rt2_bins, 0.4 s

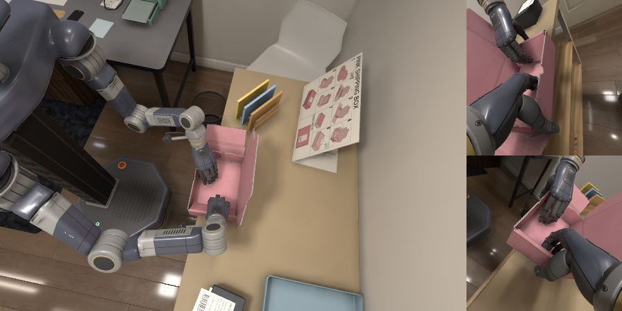R 569 -109 815, 0 -1 -100, -13 99 -1, 47, tips 15 20 124, 21 82 125, 4 81 125, -12 76 122, -28 71 109. L 481 58 800, -1 5 -100, -55 83 5, 96, tips 16 8 123, 21 -106 124, 4 -106 125, -13 -107 122, -28 -104 102. Base. Camera 612 -302 1753, -2 42 -91, 98 19 7

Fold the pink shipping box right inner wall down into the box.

0 127 125 125 130 128 128 145 128 132 128 128 128 128 128 128 128 128 128 128 128 127 128 128 128 128 128 128 128 0 128 128 128 128 128 128 128 128 128 128 128 128 128 128 128 128 128 128
